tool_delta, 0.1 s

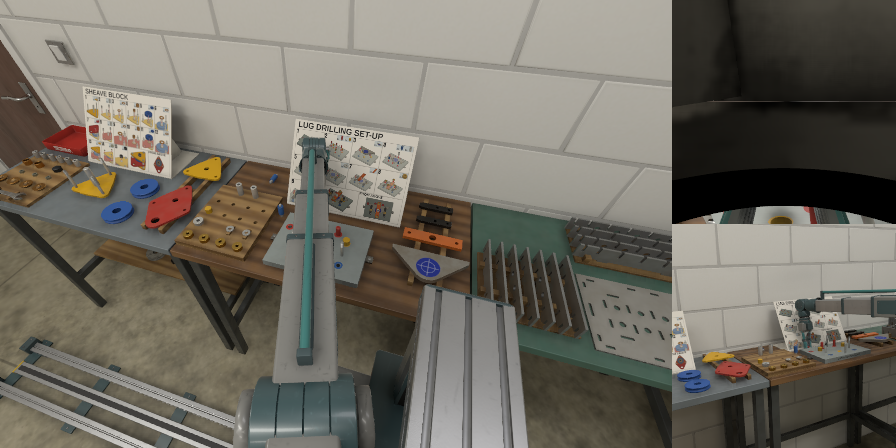R -78 762 814, -4 99 -15, 97 0 -25, 15. Base. Camera 786, 0 72 70, 100 0 0

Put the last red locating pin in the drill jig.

R484500472500501508493
